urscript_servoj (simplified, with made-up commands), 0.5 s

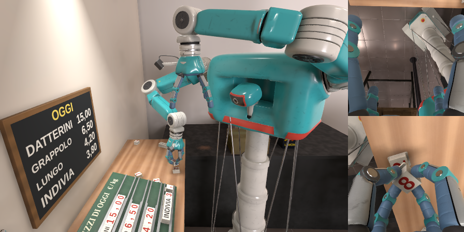R joints 39 64 -79 132 -135 77 1, 267 -276 59, 6 -5 -100, -17 -98 4, 22, tips 0 -17 123, 18 0 123, 0 19 123, -17 0 123. L joints 106 22 -67 77 -74 99 -11, 418 -25 431, 0 0 -100, 0 -100 0, 126, tips 0 73 123, 73 0 123, 0 -73 123, -73 0 123. Torso joints 573. Base. Camera 846 372 573, -64 -71 -31, -73 68 -4
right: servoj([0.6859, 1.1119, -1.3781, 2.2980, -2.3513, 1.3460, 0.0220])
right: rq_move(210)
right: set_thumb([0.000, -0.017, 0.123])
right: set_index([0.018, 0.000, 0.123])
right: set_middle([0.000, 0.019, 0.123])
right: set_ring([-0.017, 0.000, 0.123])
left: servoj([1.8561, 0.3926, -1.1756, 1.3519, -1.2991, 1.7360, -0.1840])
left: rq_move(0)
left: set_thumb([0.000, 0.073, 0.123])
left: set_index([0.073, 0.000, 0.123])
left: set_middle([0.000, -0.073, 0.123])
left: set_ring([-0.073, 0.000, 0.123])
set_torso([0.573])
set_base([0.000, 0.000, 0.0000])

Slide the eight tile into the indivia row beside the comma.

right: servoj([0.5736, 0.9137, -1.1852, 2.2282, -2.4647, 1.6105, 0.8232])
right: rq_move(240)
right: set_thumb([0.000, -0.007, 0.118])
right: set_index([0.004, 0.000, 0.117])
right: set_middle([0.000, 0.004, 0.116])
right: set_ring([-0.005, 0.000, 0.117])
